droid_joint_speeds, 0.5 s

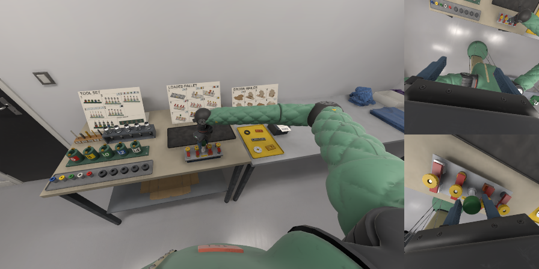R joints 74 42 -93 113 -107 83 -145, 665 -114 114, -1 -1 -100, 61 -79 0, 47. L joints 161 53 -105 111 -34 113 -116, 419 263 870, 0 0 -100, 0 -100 0, 110. Torso joints 828. Base. Head -10 45. Camera 142 -13 739, 69 -12 -71, -17 -98 0

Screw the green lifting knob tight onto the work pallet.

[-0.10, 0.00, 0.12, 0.01, -0.06, 0.08, 1.52, 1.00, 0.00, 0.00, 0.00, 0.00, 0.00, 0.00, 0.00, 0.00, 0.001, 0.000, 0.000, 0.000, 0.00, 0.00]
